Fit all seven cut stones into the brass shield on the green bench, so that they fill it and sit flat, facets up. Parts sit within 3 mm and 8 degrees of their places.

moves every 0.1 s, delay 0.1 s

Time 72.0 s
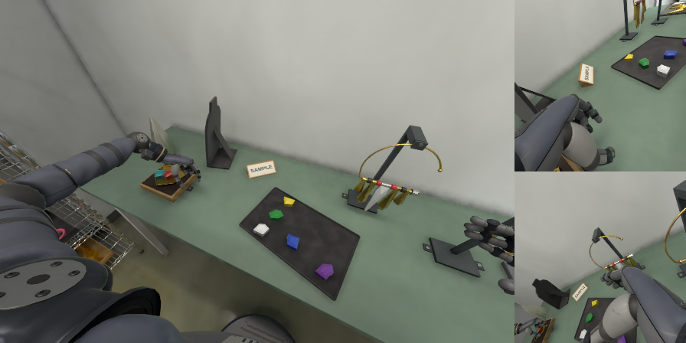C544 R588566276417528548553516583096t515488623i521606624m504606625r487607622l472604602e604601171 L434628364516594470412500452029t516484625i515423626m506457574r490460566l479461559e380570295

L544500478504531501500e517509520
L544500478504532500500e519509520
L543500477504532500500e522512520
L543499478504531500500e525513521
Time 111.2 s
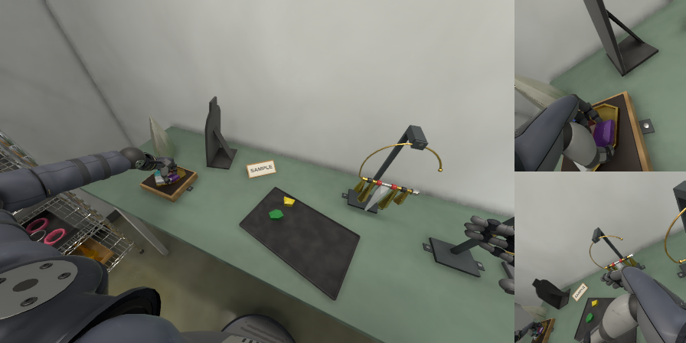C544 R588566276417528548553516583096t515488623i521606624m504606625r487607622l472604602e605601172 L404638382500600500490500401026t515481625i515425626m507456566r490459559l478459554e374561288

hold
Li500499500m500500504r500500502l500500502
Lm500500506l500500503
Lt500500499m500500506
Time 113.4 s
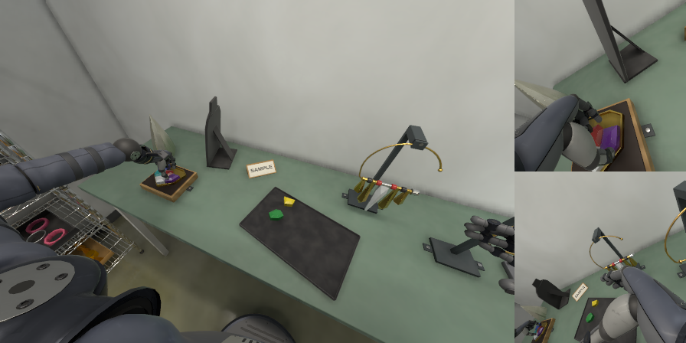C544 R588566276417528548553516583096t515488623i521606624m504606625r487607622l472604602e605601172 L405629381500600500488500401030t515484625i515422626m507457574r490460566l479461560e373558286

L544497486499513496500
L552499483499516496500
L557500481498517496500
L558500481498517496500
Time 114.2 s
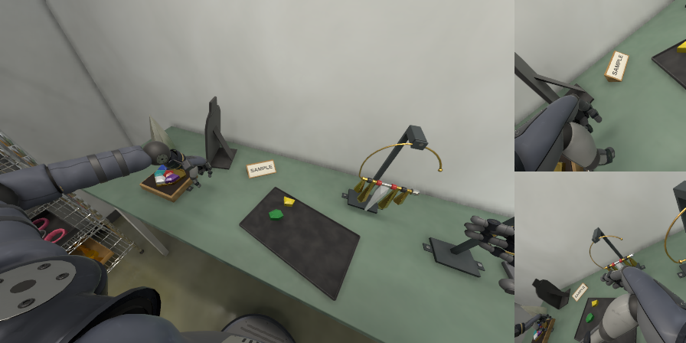C544 R588566276417528548553516583096t515488623i521606624m504606625r487607622l472604602e605601172 L448628367510599494447500415030t515484625i515422626m507457574r490460566l479461560e377563293

L558499482497517496500
L558500481497517497500
L558500482497517497500
L558500482496517497500
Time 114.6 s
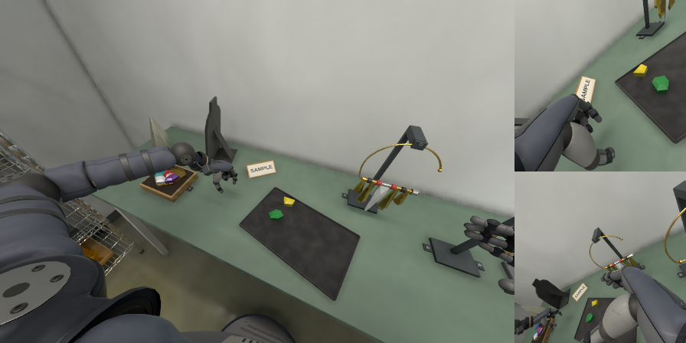C544 R588566276417528548553516583096t515488623i521606624m504606625r487607622l472604602e604601171 L473628360512598487427500432030t515484625i515422626m507457574r490460566l479461560e385569303

L558502482496517497500e535515528
L558507482496517497500e540515528
L555513483496516498500e542517524
L550519484497515498500e542519519
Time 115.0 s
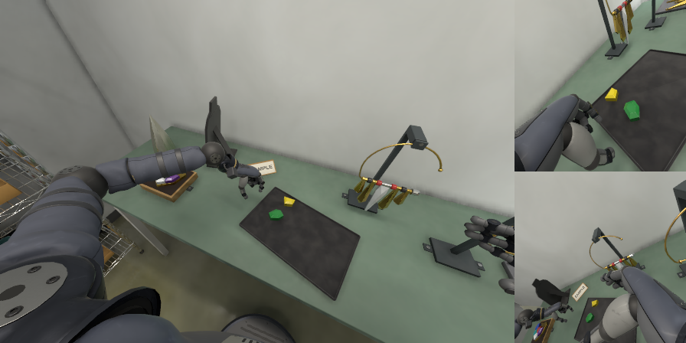C544 R588566276417528548553516583096t515488623i521606624m504606625r487607622l472604602e605601172 L498629352511597478412500453030t515484625i515422626m507457574r490460566l479461560e400576315

L538520487498512498500
L525518491498507499500
L513512496499503500500
hold
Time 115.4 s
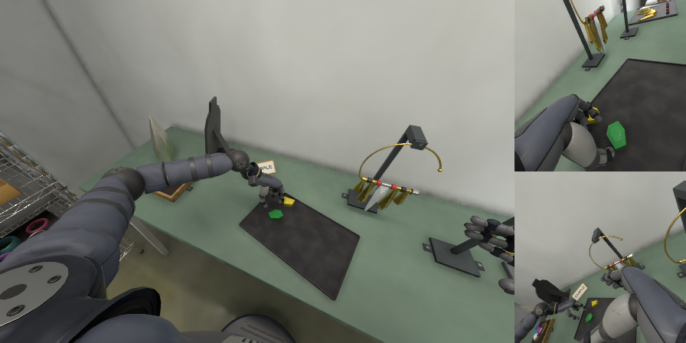C544 R588566276417528548553516583096t515488623i521606624m504606625r487607622l472604602e604601171 L515637346509596472405500469030t515484625i515422626m507457574r490460566l479461560e415583321

L500500500
hold
hold
L500504498t500507500i500494500
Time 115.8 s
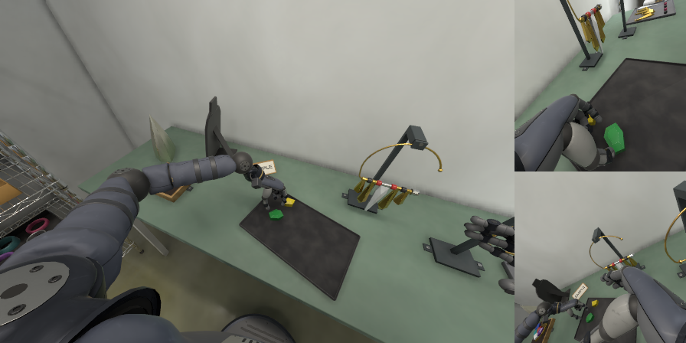C544 R588566276417528548553516583096t515488623i521606624m504606625r487607622l472604602e605601172 L516638346509596472405500470030t515484625i515422626m507457574r490460566l479461560e416584322

L501508496
L501510495
L502510495
L502510495
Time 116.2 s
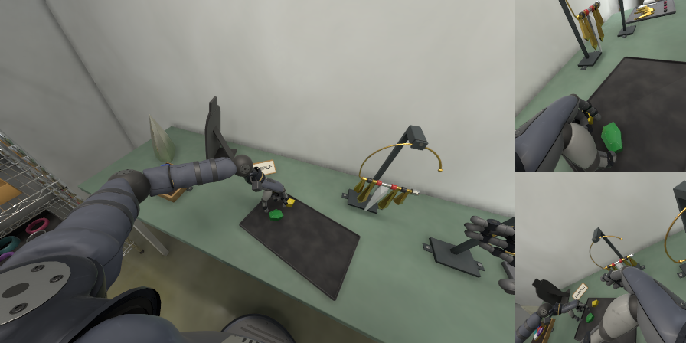C544 R588566276417528548553516583096t515488623i521606624m504606625r487607622l472604602e605601172 L516641345509596472405500469039t515490625i515416626m507457574r490460566l479461560e416585321

L501510496
L500511497
L500513498
L500511499
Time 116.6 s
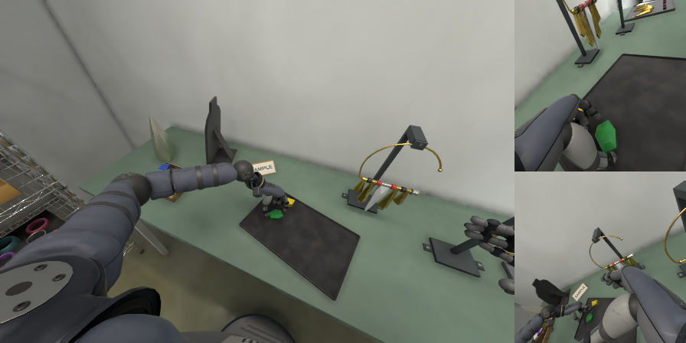C544 R588566276417528548553516583096t515488623i521606624m504606625r487607622l472604602e605601172 L517645343509596472405500469040t515491625i515416626m507457574r490460566l479461560e417587320

L500507500
hold
L500501500
hold
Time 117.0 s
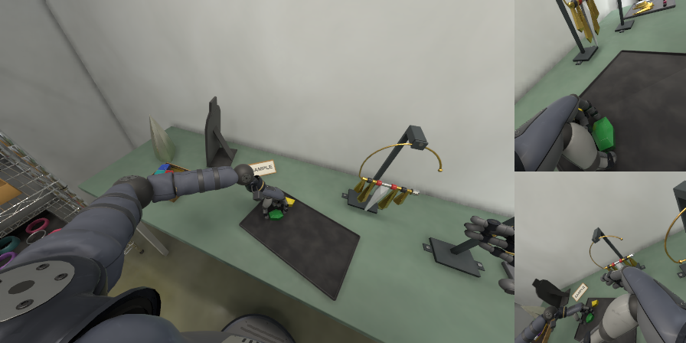C544 R588566276417528548553516583096t515488623i521606624m504606625r487607622l472604602e605601171 L517648343509596472405500469040t515491625i515416626m507457574r490460566l479461560e418589320

hold
Lt500495500i500503500
Lt500494500i500504500
Li500504500
Lt500496500i500505500
Lt500497500i500505500
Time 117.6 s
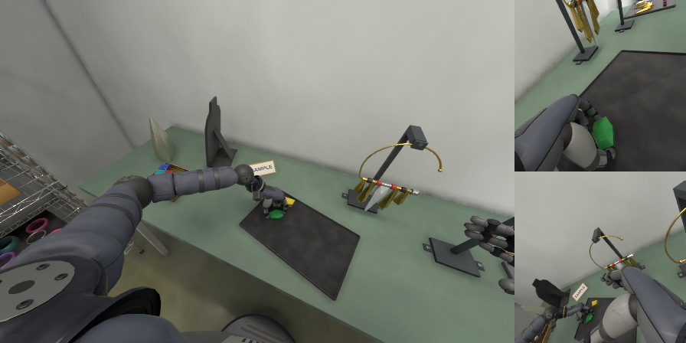C544 R588566276417528548553516583096t515488623i521606624m504606625r487607622l472604602e605601172 L517648343509596472405500469032t515485625i515421626m507457574r490460566l479461560e418589320

Lt500501500i500501500
Lt501496499i501504499m500500499r500500499l500500499
Lt501494499i501505499m500500497r500500497l500500497
Lt501493499i501506499
Lm500500497r500500497l500500497
Lt500494500m500500497r500500497
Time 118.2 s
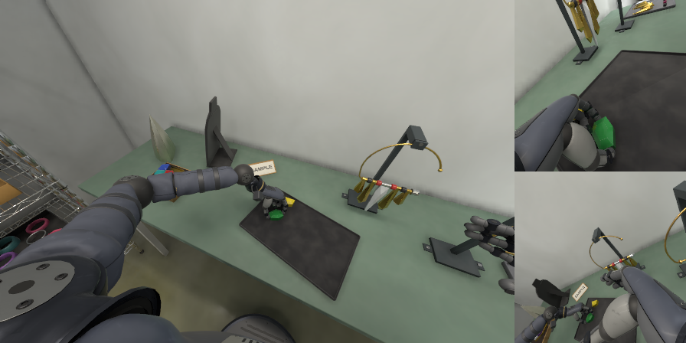C544 R588566276417528548553516583096t515488623i521606624m504606625r487607622l472604602e605601171 L517649343509596472405500469030t515484624i515422625m507457571r490460563l479460557e418589320

Li500506500m500500497r500500497l500499498
Lm500500497r500499498l500499498
hold
L500497500
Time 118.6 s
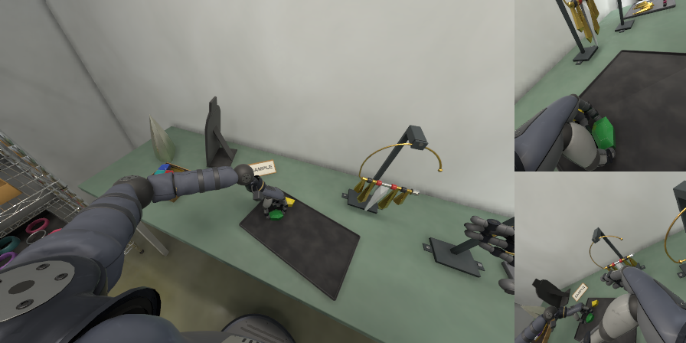C544 R588566276417528548553516583096t515488623i521606624m504606625r487607622l472604602e605601172 L517649343509596472405500469030t515484625i515422626m507456567r490459560l478459554e418589320

L500494500t500494499m500499499r499499499l500500499
L500490500
L499487500
L499485500
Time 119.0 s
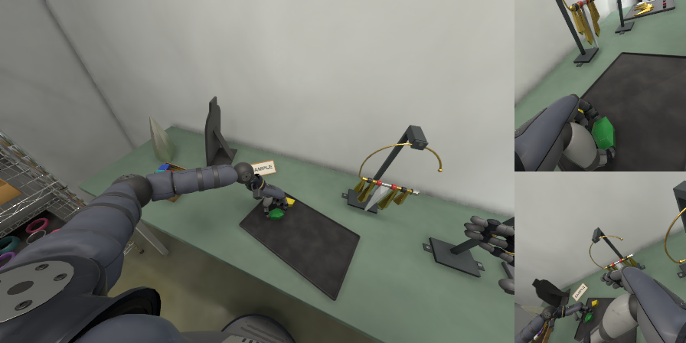C544 R588566276417528548553516583096t515488623i521606624m504606625r487607622l472604602e605601171 L517646342509596472405500469031t515484624i515422626m507456566r490458559l478459553e417588320

L499483500
L495477502500498500500
L488471506500494500500e484483500
L476472511500487500500e473479495
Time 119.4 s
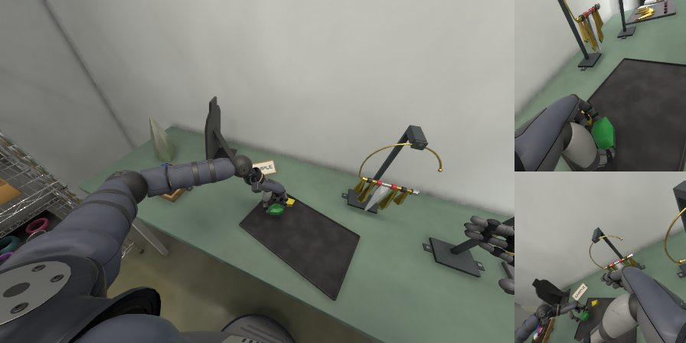C544 R588566276417528548553516583096t515488623i521606624m504606625r487607622l472604602e604601171 L516637343509596473406500467031t515484624i515422626m507456566r490458559l478459553e415585321

L465477515499480500500
L455484519499475500500
L450490521500472500500
L448496521500470500500
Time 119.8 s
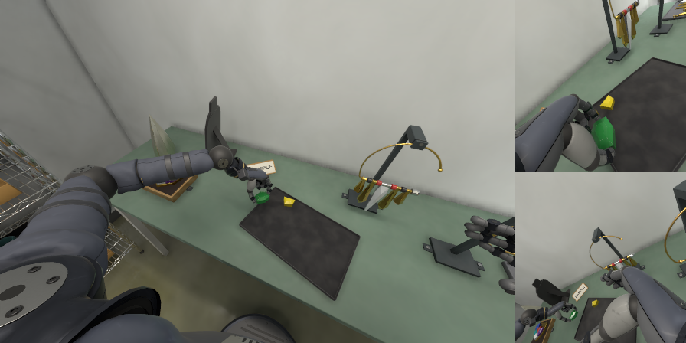C544 R588566276417528548553516583096t515488623i521606624m504606625r487607622l472604602e605601172 L500628350517596476420500440031t515484624i515422626m507456566r490458559l478459553e402577316

L448498521500470500500
L448500522500470500500
L449500522499470500500
L449501522499471501500
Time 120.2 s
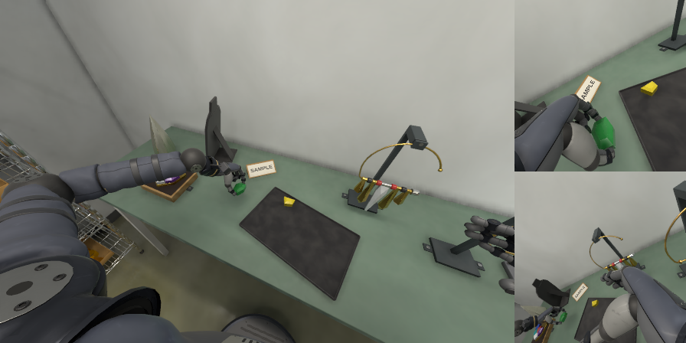C544 R588566276417528548553516583096t515488623i521606624m504606625r487607622l472604602e605601172 L478627360526596486454500411031t515484624i515422626m507456566r490458559l478459553e387572304

L449500522500471501500
L449500522500470500500
L449500521500470500500
L449500521500470501500
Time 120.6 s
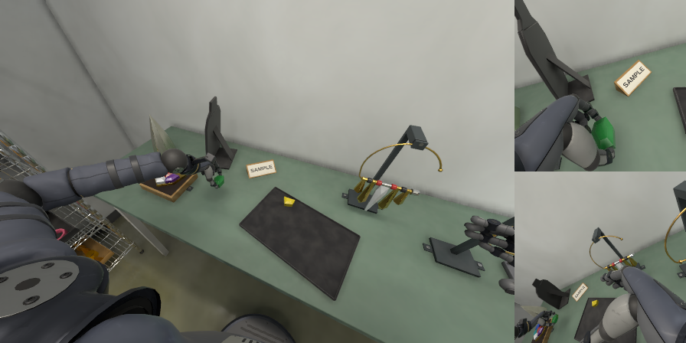C544 R588566276417528548553516583096t515488623i521606624m504606625r487607622l472604602e605601172 L456627369530596498496499400031t515484624i515422626m507456566r490458559l478459553e380567296

L449500522500470500500
L450500523500470500500
L450501522499470500500e499495500
L450501522499470500500
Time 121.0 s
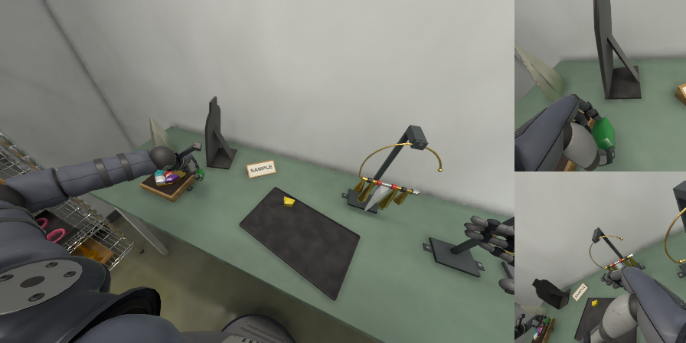C544 R588566276417528548553516583096t515488623i521606624m504606625r487607622l472604602e605601172 L434628379528596510539499408031t515484624i515422626m507456566r490458559l478459553e377565292

L451501521500471501500
L456505519500474501500
L462507517500477501500
L473507512500483500500
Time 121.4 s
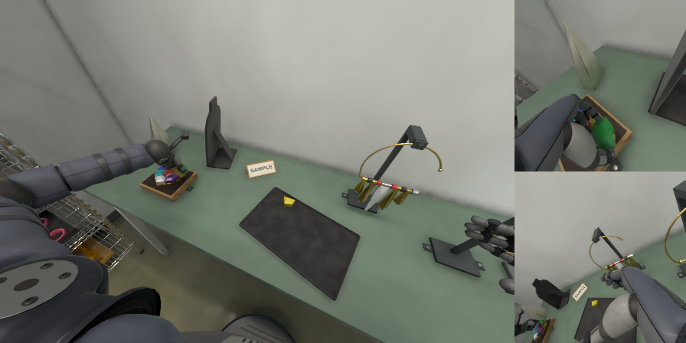C544 R588566276417528548553516583096t515488623i521606624m504606625r487607622l472604602e605601172 L413629388521596520572498431031t515484624i515422626m507456566r490458559l478459553e378565294

L484505507500490500500
L493503503
L498501501500499501500
hold
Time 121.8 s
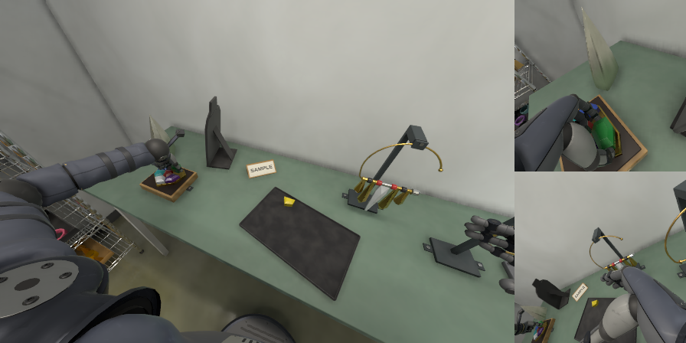C544 R588566276417528548553516583096t515488623i521606624m504606625r487607622l472604602e605601171 L407631391518596522581498441031t515484624i515422626m507456566r490458559l478459553e380567296

hold
L501504500501500501500
L502508499502500502500
L502511499
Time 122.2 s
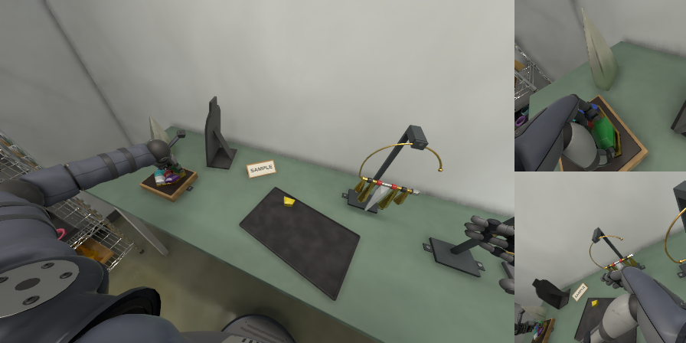C544 R588566276417528548553516583096t515488623i521606624m504606625r487607622l472604602e605601172 L407632391517596523581500441031t515484624i515422626m507456566r490458559l478459553e380567296

L501511500
L499508500
L498505499
L498504499
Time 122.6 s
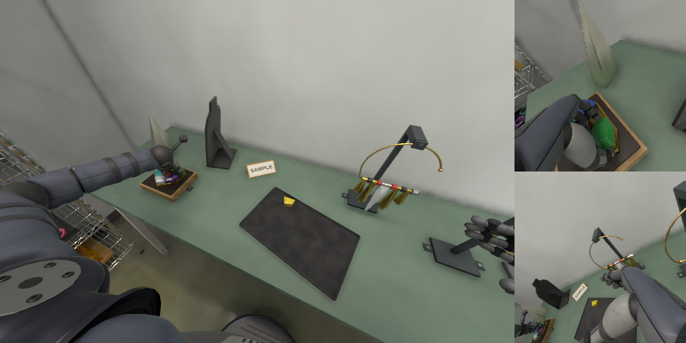C544 R588566276417528548553516583096t515488623i521606624m504606625r487607622l472604602e605601171 L407636391516596524581501441031t515484624i515422626m507456566r490458559l478459553e380569297

L499505499
L501505500
L501504500
L501502500
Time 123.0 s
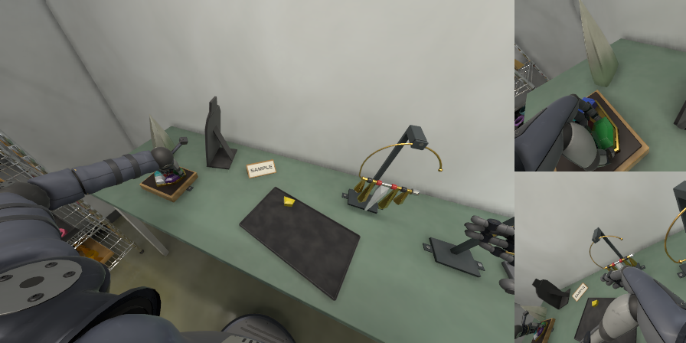C544 R588566276417528548553516583096t515488623i521606624m504606625r487607622l472604602e605601172 L407638391516596524581501441031t515484624i515422626m507456566r490458559l478459553e381570297

hold
hold
Lt500497500i501503500
L500501501t500501500i500501500
Lt500502500i500499500
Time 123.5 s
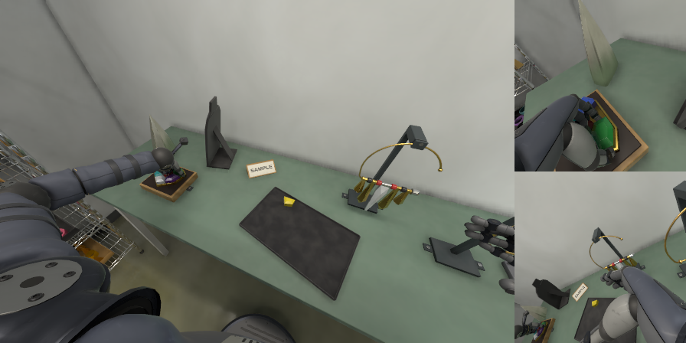C544 R588566276417528548553516583096t515488623i521606624m504606625r487607622l472604602e605601172 L407638391516596524581501441031t515485624i515422626m507456566r490458559l478459553e381570297

Lt500503500i500497500
Lt500503500i500496500
hold
L500500500t500502500
hold
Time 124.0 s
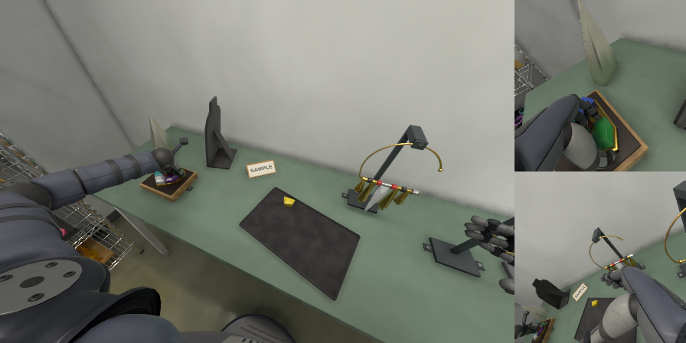C544 R588566276417528548553516583096t515488623i521606624m504606625r487607622l472604602e605601172 L407639391516596524581501441037t515489624i515418626m507456566r490458559l478459553e381570297

hold
L502499499t500499500m500501503r500500502l500500502
Lm500501505r501502503l501501504
L502500499m500500506r501502504
L501500499m500500505r500502503l501501503
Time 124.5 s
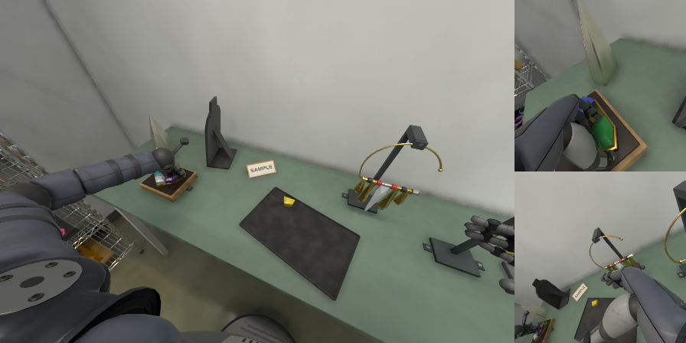C544 R588566276417528548553516583096t515488623i521606624m504606625r487607622l472604602e605601172 L408638390516596524581501441037t515488624i515418626m507457570r490460562l478460556e381570297

Lr500500502l500500502
Li500501500r500500502l500500502
hold
Lr500499501
hold
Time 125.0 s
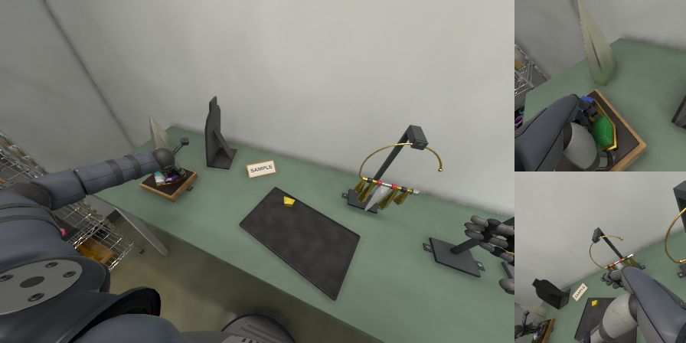C544 R588566276417528548553516583096t515488623i521606624m504606625r487607622l472604602e605601172 L408638390516596524581501441037t515488624i515417626m507457574r490461565l479461559e381570297

L499498501
L498495501
L499492501
L500487500
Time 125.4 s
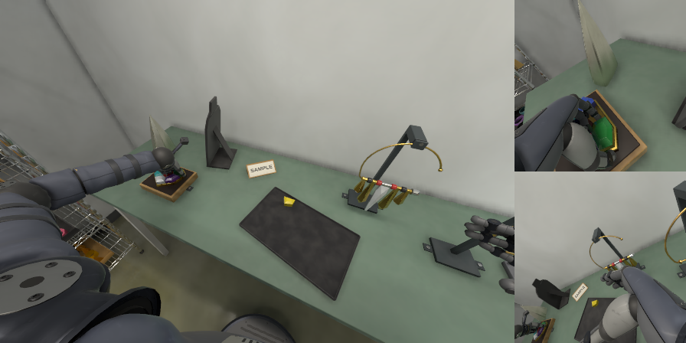C544 R588566276417528548553516583096t515488623i521606624m504606625r487607622l472604602e605601172 L408637391516596524581501441036t515488624i515418626m507457574r490460565l479461559e381570297

L500480500r500500501
L503478499500501500500
L509484497500502500500
L519491495500505500500
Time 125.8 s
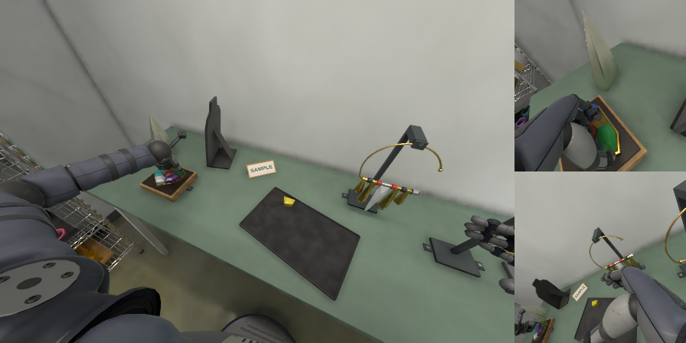C544 R588566276417528548553516583096t515488623i521606624m504606625r487607622l472604602e605601172 L408630390516596524581501441036t515488624i515418626m507457574r490460566l479461559e380568296

L531495492500509500500
L543497489500512500500
L551499486500515500500e505501507
L555500485500516499500
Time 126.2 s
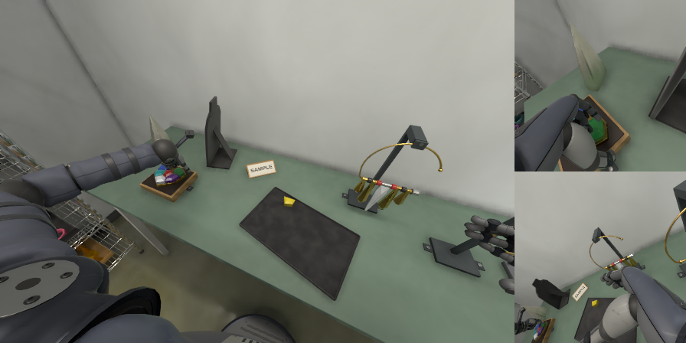C544 R588566276417528548553516583096t515488623i521606624m504606625r487607622l472604602e605601172 L421627387519596522573501432036t515488624i515418626m507457574r490460566l479461559e380568297

L556500485500516499500
L556500485500516499500
L556500486500516500500
L556500486500516500500
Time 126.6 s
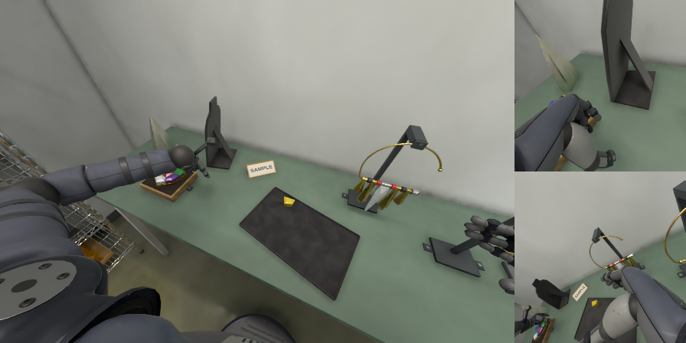C544 R588566276417528548553516583096t515488623i521606624m504606625r487607622l472604602e605601172 L444627381524596517555501417036t515488624i515418626m507457574r490460566l479461559e384571301

L556500485500516499500
L556500485500516499500e520510517
L556500485500517500500e524509519
L556500486500517500500e526510519
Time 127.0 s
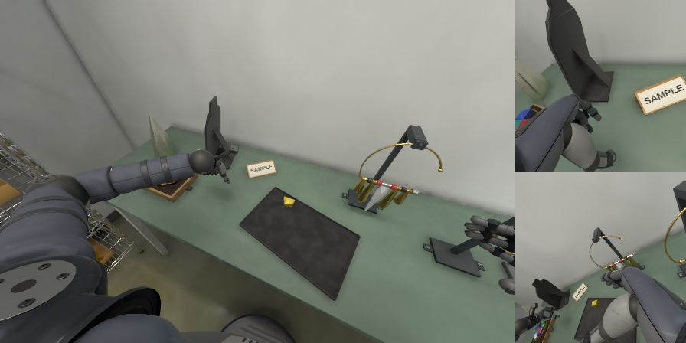C544 R588566276417528548553516583096t515488623i521606624m504606625r487607622l472604602e605601172 L469628375528595511534501406036t515488624i515418626m507457574r490460566l479461559e392576308

L556500486499516499500e528511518
L556500485499516499500e530509518
L556499485500516499500
L556501485500516500500
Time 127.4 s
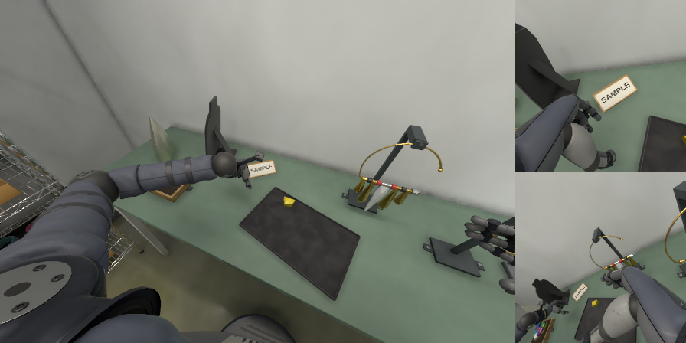C544 R588566276417528548553516583096t515488623i521606624m504606625r487607622l472604602e605601171 L493628368530595503510500401036t515488624i515418626m507457574r490460566l479461559e404580316

L556506485500516500500
L553512486500515499500
L547518488500513499500e533511508
L537520490500510500500e527509505
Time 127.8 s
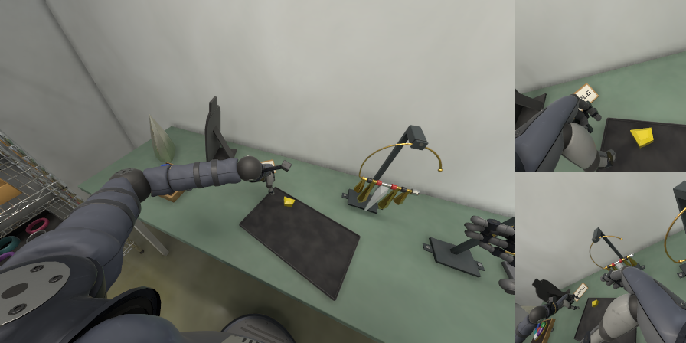C544 R588566276417528548553516583096t515488623i521606624m504606625r487607622l472604602e605601172 L517630362530595496487500401036t515488624i515418626m507457574r490460566l479461559e419585322

L524517493500507500500e519508502
L513512496500504499500e510506500
hold
hold
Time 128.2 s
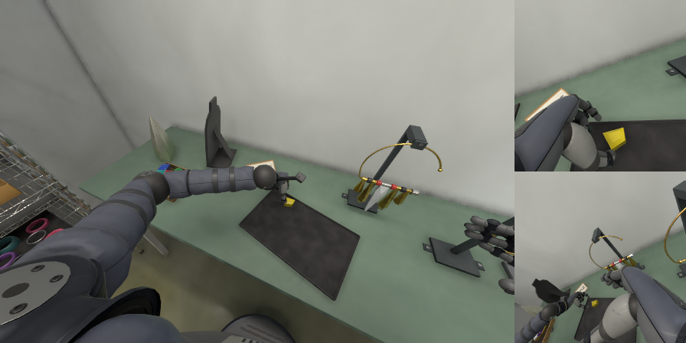C544 R588566276417528548553516583096t515488623i521606624m504606625r487607622l472604602e604601171 L528637359529595492475500403036t515488624i515418626m507457574r490460566l479461559e428589324

hold
hold
L502504500t500495500i500504500
L504508499
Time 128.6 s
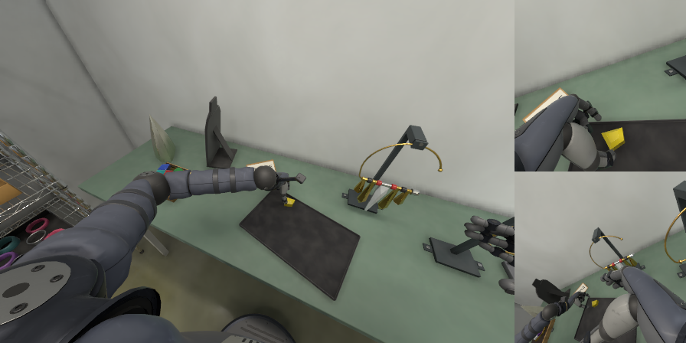C544 R588566276417528548553516583096t515488623i521606624m504606625r487607622l472604602e605601172 L529638359530595493475500403036t515488624i515418626m507457574r490460566l479461559e428589324

L505510498i500505500
L504509499t500496500i500505500
L503509499t500499500i500503500
L503510499t500494499i501507499m500500498r500500498l500500499
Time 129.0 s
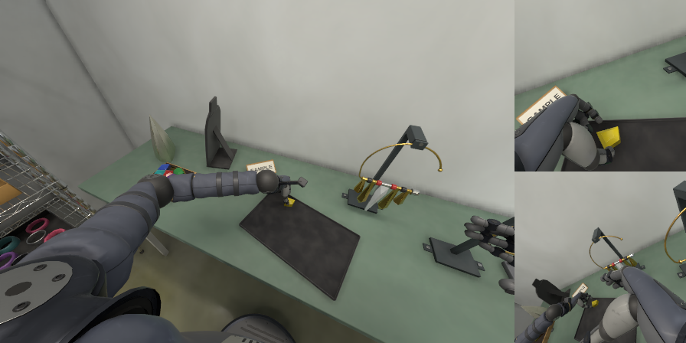C544 R588566276417528548553516583096t515488623i521606624m504606625r487607622l472604602e605601172 L530642358530595492475500403027t515482624i515425626m507457574r490460566l479461559e430591323

L503512499t500499500i500503500m499500500r499500500l500501500
L503513499t500499500i500499500
L501510499i500498500r500500501l500500501
L500507500m500500501
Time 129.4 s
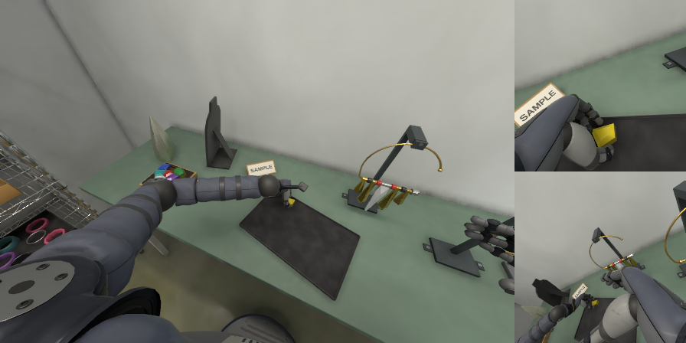C544 R588566276417528548553516583096t515488623i521606624m504606625r487607622l472604602e605601172 L532647358530595492475500403024t515480624i515427626m506457574r490460566l478461560e432593322

hold
hold
hold
L500500500t500495500i500505500
hold
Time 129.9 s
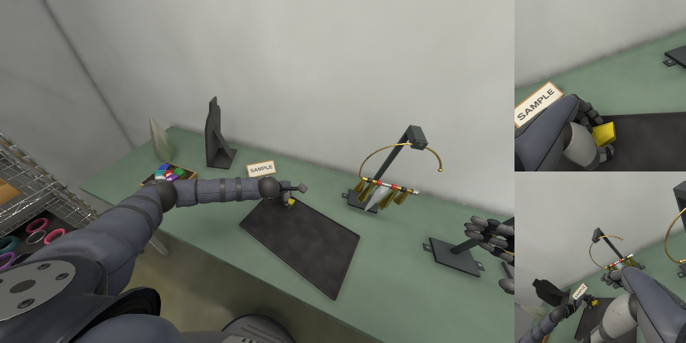C544 R588566276417528548553516583096t515488623i521606624m504606625r487607622l472604602e605601172 L532648358530595492475500403024t515480624i515427625m506457574r490460566l478461560e432594322

Li500505500
Lt500496500i500505500
Li500505500
Lt500499500i500501500
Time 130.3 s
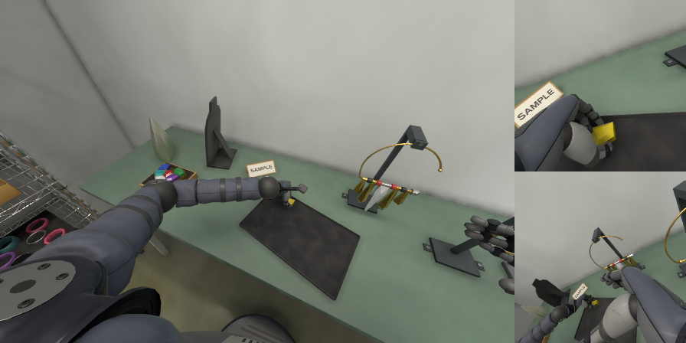C544 R588566276417528548553516583096t515488623i521606624m504606625r487607622l472604602e605601172 L532648358530595492475500403016t515475624i515432626m506457574r490460566l478461560e432594322

Lt500496499i500505499m500500498r500500498l501500498
Lt500495499i500506498m500500497r500500497
Lt500493499i500507498m500500497r500500497l501500497
Lm500500497r500500497
Lm500500497r500500497l500500497
Li501506499m500500497r500500497
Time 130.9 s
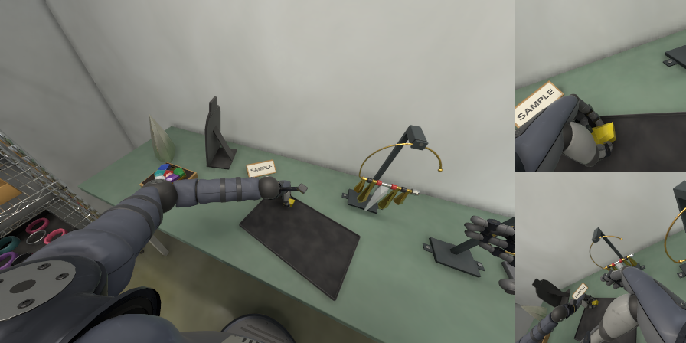C544 R588566276417528548553516583096t515488623i521606624m504606625r487607622l472604602e605601172 L532648358530595492475500403015t515475624i515433625m506457571r490460563l479461557e432594322

Lm500500497r500499498l500499498
L500498500
L500496500
L500492500m500499499r499499499l500499499
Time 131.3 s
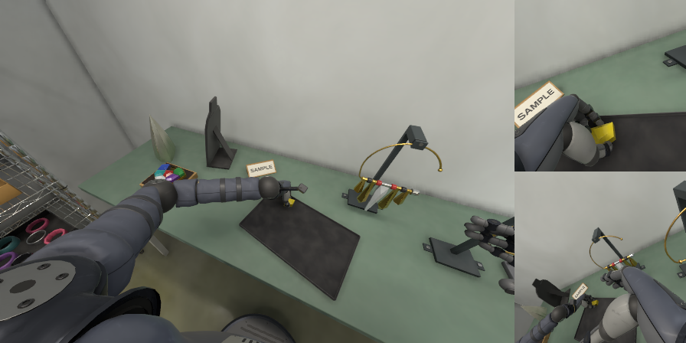C544 R588566276417528548553516583096t515488623i521606624m504606625r487607622l472604602e605601172 L532648358530595492475500403015t515474625i515433625m506457567r490459560l479460554e432594322

L500489500
L500486500
L499484500e499490505
L496480501
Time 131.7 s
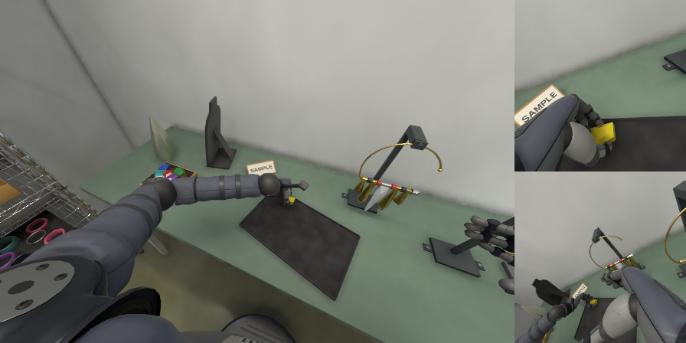C544 R588566276417528548553516583096t515488623i521606624m504606625r487607622l472604602e605601172 L532644358530595493475500403016t515474625i515433625m506456566r490458559l478459553e431593322

L491474502
L481472506
L468474510
L456481513
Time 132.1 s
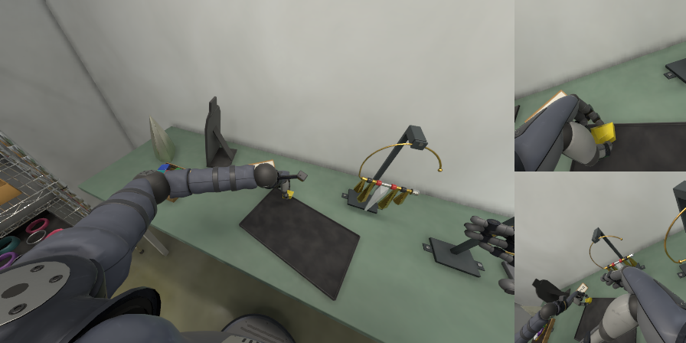C544 R588566276417528548553516583096t515488623i521606624m504606625r487607622l472604602e604601171 L528634359530595493476500403016t515474625i515433625m506456566r490458559l478459553e427587324

L448487516e455482489
L444494517e454481485
L443498517e456482482
L443500516499501500500
